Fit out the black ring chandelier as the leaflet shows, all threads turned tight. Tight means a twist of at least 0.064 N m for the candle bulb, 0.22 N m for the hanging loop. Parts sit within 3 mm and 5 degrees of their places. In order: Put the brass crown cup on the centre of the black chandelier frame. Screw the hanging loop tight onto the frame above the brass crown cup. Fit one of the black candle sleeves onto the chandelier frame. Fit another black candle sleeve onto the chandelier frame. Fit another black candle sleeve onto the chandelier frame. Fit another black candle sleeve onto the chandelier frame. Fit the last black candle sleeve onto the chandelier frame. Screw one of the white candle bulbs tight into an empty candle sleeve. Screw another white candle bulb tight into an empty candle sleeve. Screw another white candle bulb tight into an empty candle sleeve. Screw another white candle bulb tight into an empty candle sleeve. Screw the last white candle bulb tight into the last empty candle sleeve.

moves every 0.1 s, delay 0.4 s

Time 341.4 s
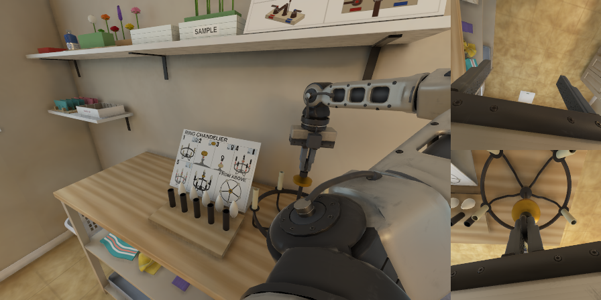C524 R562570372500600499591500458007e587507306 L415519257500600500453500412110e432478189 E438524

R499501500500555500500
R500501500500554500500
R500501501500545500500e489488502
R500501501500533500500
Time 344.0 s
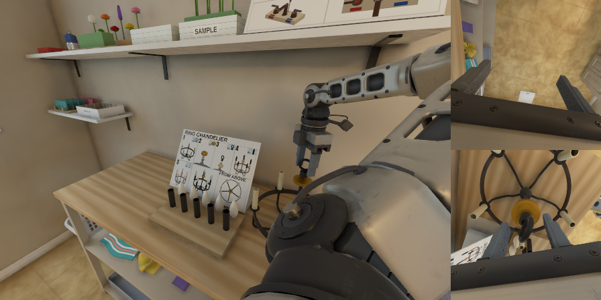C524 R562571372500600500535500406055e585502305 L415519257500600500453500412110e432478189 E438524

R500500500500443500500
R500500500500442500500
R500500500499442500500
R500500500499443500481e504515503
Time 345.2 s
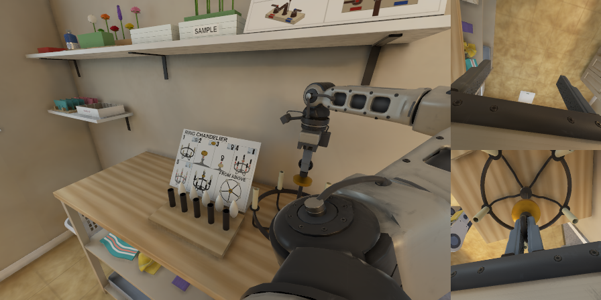C524 R562570372500600500551500586007e591517307 L415518257500600500453500412110e432478189 E438524

hold
R501501500
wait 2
R501501500500514500500
R501501500500529500500
R501501500500542500500e498493499
R501501500500553500500
R501501500500557500500
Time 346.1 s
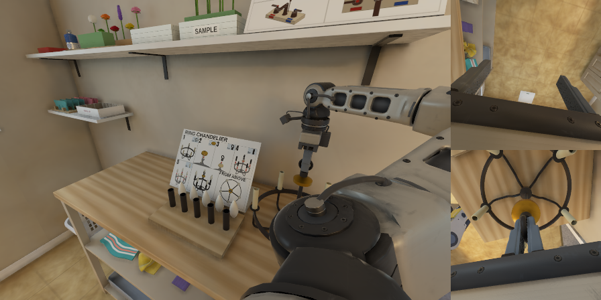C524 R562570372500600500554500584007e591516306 L415519257500600500453500412110e432478189 E438524

R501501500500558500500e495487499
R501501500500558500500
R501501500500558499500
R501501500500558499500e492485500
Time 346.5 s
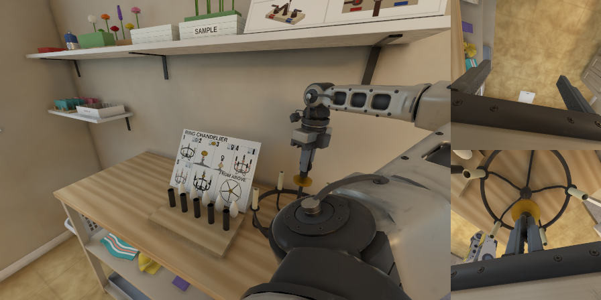C524 R562571372500600500595500530007e590512306 L415519257500600500453500412110e432478189 E438524

R501501500500558500500
R501501500500557500500
R501501500500557499500
R501501500499558499500e488483501
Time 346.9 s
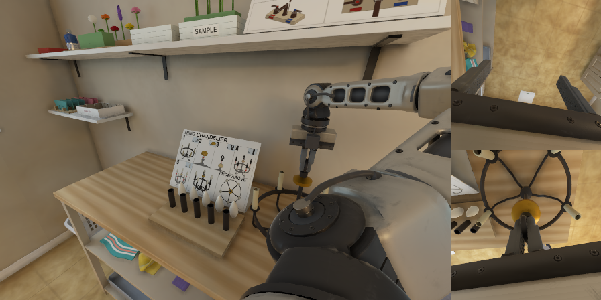C524 R562571372500600500584500445007e587506305 L415519257500600500453500412110e432478189 E438524

R501501500499556500500
R501501500500547499500
R501501500500535499500
R501501500500519500500
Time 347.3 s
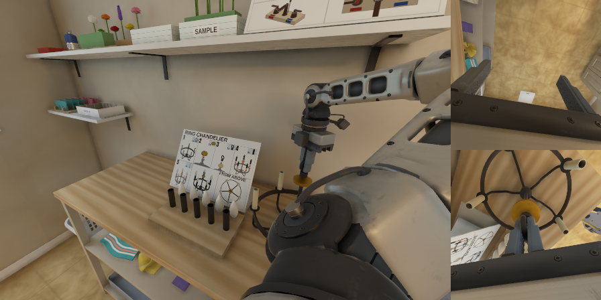C524 R562571372500600500511500401007e582498305 L415519257500600500453500412110e432478189 E438524

hold
hold
R501501500499500500529
hold
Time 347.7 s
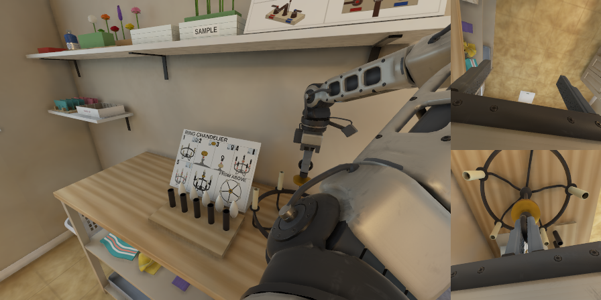C524 R562571372500600500450500413007e578493306 L415519257500600500453500412110e432478189 E438524

hold
hold
R499500500500497500519
R500500500500486500500
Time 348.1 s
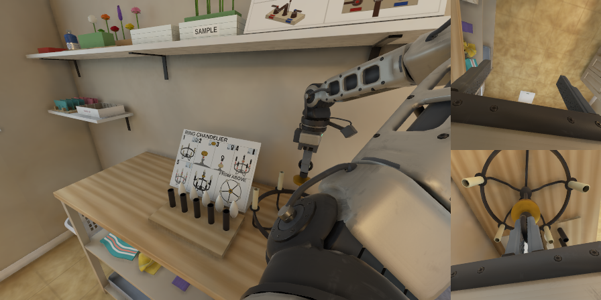C524 R562571372500600500448500415021e578493306 L415519257500600500453500412110e432478189 E438524

R500500500500472500500e510511498
R500500500500458500500
R500500500500448500500
R500500500500444500500
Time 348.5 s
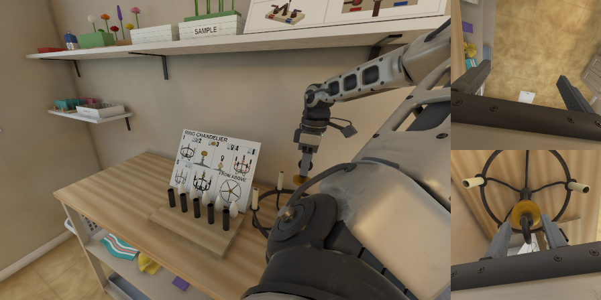C524 R562571372500600499452499412055e578494306 L415519257500600500453500412110e432478189 E438524

R500500500500442500500e513519499
R500500500500442500500
R500500500500443500500
R500500500500443500500
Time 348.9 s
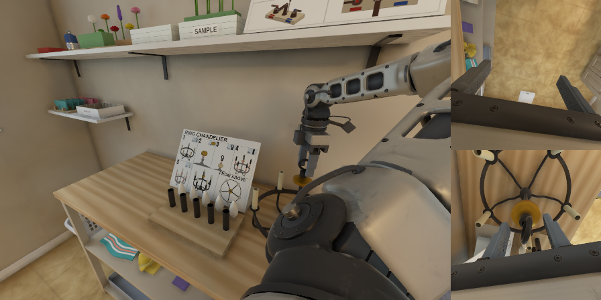C524 R562571372500600499518499402055e583500305 L415519257500600500453500412110e432478189 E438524

R500500500500442500500e509518501
R500501500500442501500
R500501500500442501500
R500500500500443500500
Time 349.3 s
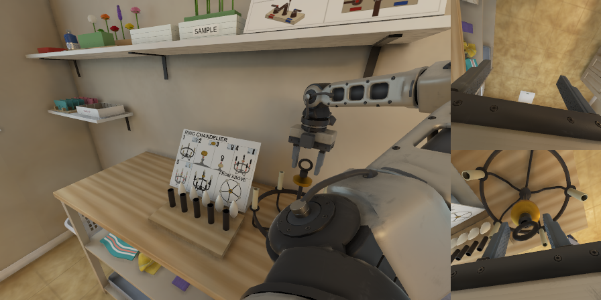C524 R562571372500600500587500451055e588507305 L415519257500600500453500412110e432478189 E438524

R500500500500444499481
R499500500500453500500e503512503
R500500500499466500462
R500500500500481500500
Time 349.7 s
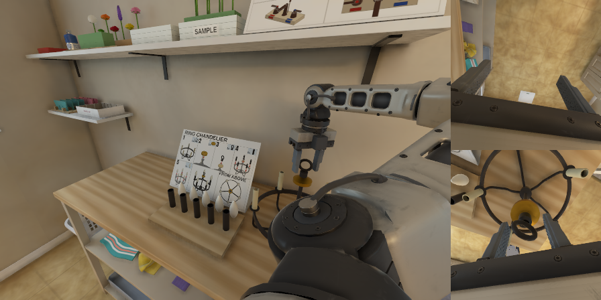C524 R562571372500600500593500537055e591514306 L415519257500600500453500412110e432478188 E438524

hold
hold
hold
hold
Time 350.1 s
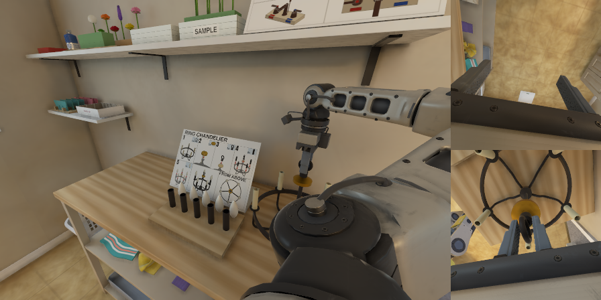C524 R562571372500600500553500585007e592518307 L415519257500600500453500412110e432478189 E438524

R500501500500514500500
R500501500500530500500
R500501500500543500500
R501501500500550500500e497491499
R501501500500541500500
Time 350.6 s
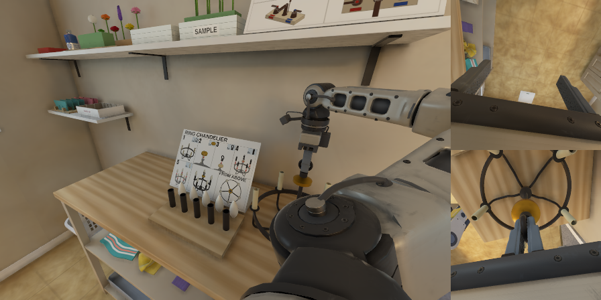C524 R562571372500600500553500585007e592517307 L415519257500600500453500412110e432478189 E438524

R501501500500527500500
R501501501500520500500
R501501501500519500500
R501501501500519500500
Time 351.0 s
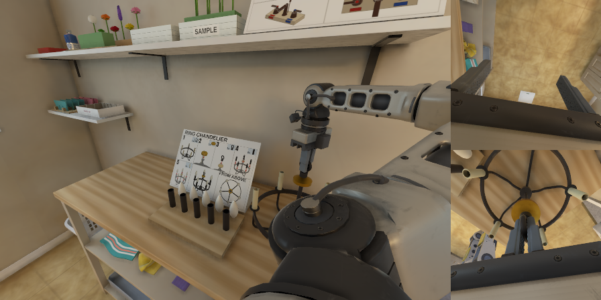C524 R562571372500600500594500535007e590513306 L415519257500600500453500412110e432478189 E438524

R501501500500519500500
R501501500500519500500
R501501501500519500500e499498500
R501501501500519500500
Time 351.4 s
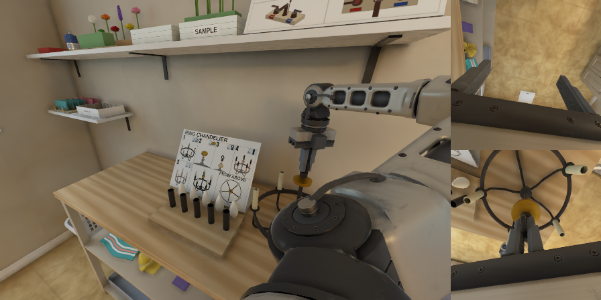C524 R562571372500600500600500504007e589511306 L415519257500600500453500412110e432478189 E438524

R501501501500519500500
R501501500500519500500
R501501500500522499500
R501501500500536499500
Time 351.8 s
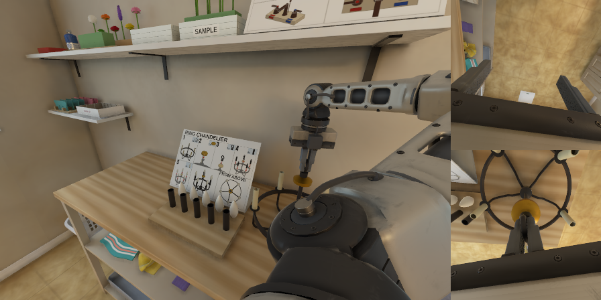C524 R562571372500600500597500475007e589509306 L415519257500600500453500412110e432478189 E438524

R501502500500550500500e494489500
R501502500500556499500
R501502500500557499500
R501502500500558499500
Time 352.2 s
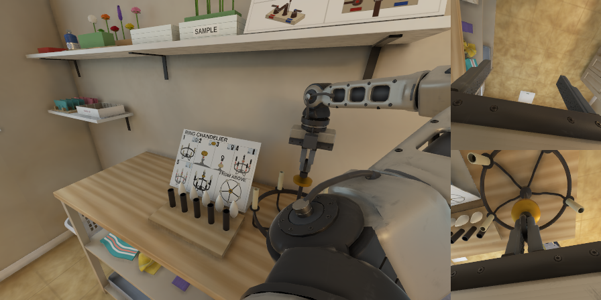C524 R562571372500600500582500443007e587505305 L415519257500600500453500412110e432478189 E438524

R501502500499556499500e488484501
R502502500499547499500
R502501500500535499500
R501501500500519499500
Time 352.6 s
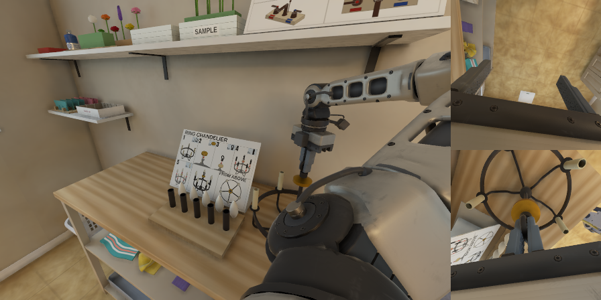C524 R562571372500600500511500401007e582498305 L415519257500600500453500412110e432478189 E438524

hold
hold
hold
R502501500499500500529
